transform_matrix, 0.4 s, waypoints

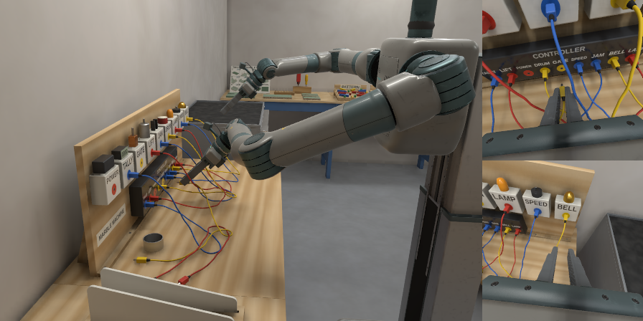R 649 -546 257, 70 -1 -71, 0 -100 0, 24. L 733 -133 87, 71 0 -70, 0 -100 0, 12. Base. Camera 438 1114 583, 8 -95 -31, -100 -8 1
right matrix: 0.710 -0.003 0.704 0.649 0.001 -1.000 -0.005 -0.546 0.705 0.004 -0.710 0.257; gripper: 0.024
left matrix: 0.703 -0.004 0.711 0.733 -0.005 -1.000 -0.001 -0.133 0.711 -0.003 -0.703 0.087; gripper: 0.012
base: 0.000 0.000 0.000

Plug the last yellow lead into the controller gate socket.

right matrix: 0.707 -0.012 0.707 0.649 -0.005 -1.000 -0.011 -0.546 0.707 0.004 -0.707 0.257
left matrix: 0.703 -0.010 0.711 0.734 -0.001 -1.000 -0.012 -0.136 0.712 0.008 -0.703 0.085; gripper: 0.000
